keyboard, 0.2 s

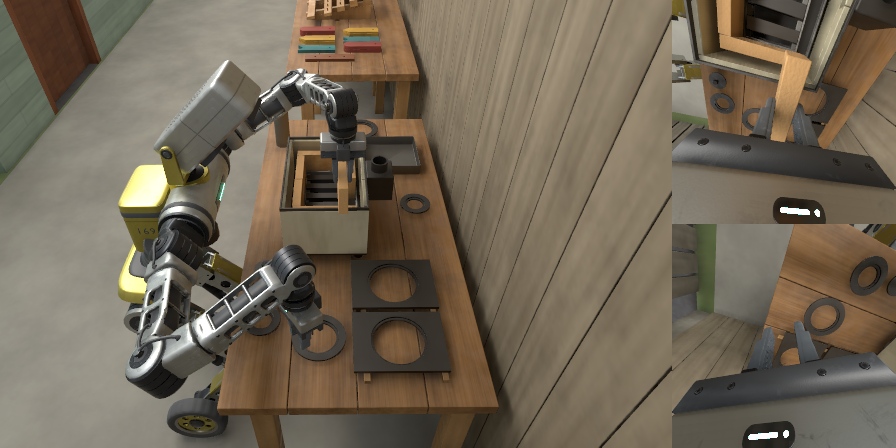R -77 814 549, -1 100 1, -55 -1 84, 29. L 13 750 992, 0 100 -2, 100 0 3, 25. Base. Camera 1065, 0 68 73, 100 1 0

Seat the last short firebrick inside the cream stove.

L> d13 f9 w52 k1 x25
